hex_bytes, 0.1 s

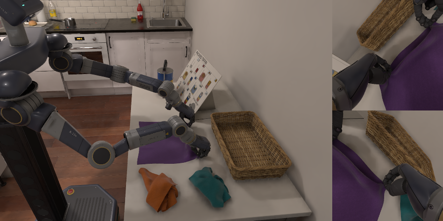R 154 752 761, 2 100 0, 95 -2 30, 0, tips 17 47 120, 23 54 124, 6 55 123, -10 42 56, -22 42 51. L 110 750 974, -1 100 -1, -99 -1 15, 0, tips 15 -49 121, 24 -55 125, 2 -50 123, -10 -43 56, -22 -42 51. Base. Camera 1604, 0 55 83, 100 0 0

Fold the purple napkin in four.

800800800800800800FFF8038117F4800800800800800800800800800800800800800800800800800800FFF800800800800800800800800800800800800800800800800800800
